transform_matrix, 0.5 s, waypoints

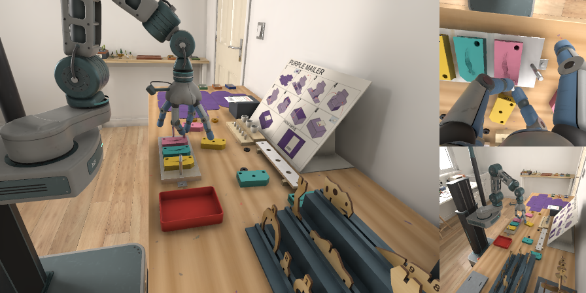R 431 106 861, 0 0 -100, 63 78 0, 3, tips 0 -11 157, 97 0 156, 0 11 157, -97 0 156. Base. Camera 357 -639 1186, 23 86 -46, 97 -23 5
matrix: -0.779 0.626 -0.002 0.431 0.626 0.779 0.004 0.106 0.004 0.002 -1.000 0.861; gripper: 0.003; thumb: 0.000 -0.011 0.157; index: 0.097 0.000 0.156; middle: 0.000 0.011 0.157; ring: -0.097 0.000 0.156
base: 0.000 0.000 0.000

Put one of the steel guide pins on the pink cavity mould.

matrix: -0.779 0.627 -0.001 0.431 0.627 0.779 0.004 0.106 0.003 0.003 -1.000 0.850; gripper: 0.000; thumb: 0.000 -0.002 0.152; middle: 0.000 -0.004 0.149; ring: -0.098 0.000 0.156
